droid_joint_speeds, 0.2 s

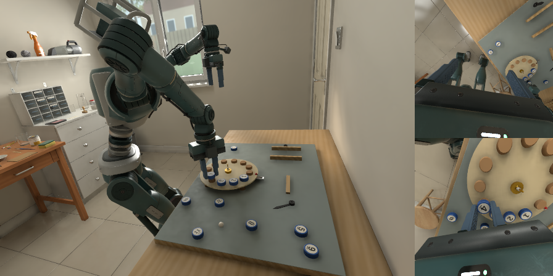R joints 7 116 -44 139 -99 48 -51, 228 -386 72, 0 -1 -100, 100 3 0, 29. L joints 109 0 -81 77 -73 102 -99, 410 -76 325, 0 0 -100, 0 -100 0, 110. Torso joints 385. Base. Camera 30 -1015 453, 29 89 -36, 93 -35 -13

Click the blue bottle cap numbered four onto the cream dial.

[-0.08, -0.13, 0.00, -0.06, -0.14, 0.02, 0.06, 1.00, 0.00, 0.00, 0.00, 0.00, 0.00, 0.00, 0.00, 0.00, 0.000, 0.000, 0.000, 0.00]
